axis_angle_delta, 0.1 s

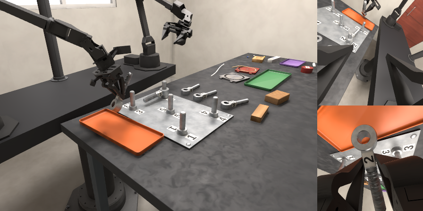R 392 -153 104, 32 30 -90, -92 32 -23, 19. L 307 295 215, -5 -88 -47, -98 -5 20, 66. Camera 878 -654 394, -50 75 -43, 83 55 -1

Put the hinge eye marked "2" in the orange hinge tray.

right position: 0.7 -0.7 0.1; rotation: -0.41 -0.36 0.84 22.3; gripper: 0.9
left rotation: -0.69 -0.04 0.73 0.1
